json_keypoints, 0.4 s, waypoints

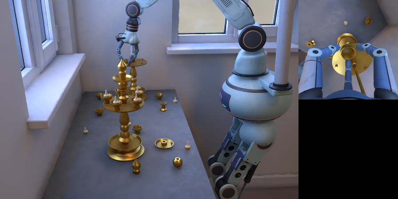R 555 -157 238, 16 -4 -99, 26 -96 8, 49, tips 0 -33 146, 28 16 146, -28 16 146. Base. Camera 525 1345 648, -5 -92 -39, -100 5 -1
{"arm": {"points": [535.7, -152.3, 356.8, 545.9, -123.7, 235.7, 563.8, -190.1, 241.2], "thumb": [0.0, -32.6, 146.3], "index": [28.2, 16.0, 146.4], "middle": [-28.1, 16.2, 146.3]}, "base": [0.0, 0.0, 0.000]}

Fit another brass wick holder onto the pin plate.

{"arm": {"points": [536.4, -146.9, 371.5, 544.7, -118.6, 250.2, 564.6, -184.3, 255.8], "thumb": [0.0, -33.2, 146.3], "index": [28.8, 16.7, 146.4], "middle": [-28.0, 16.3, 146.3]}}
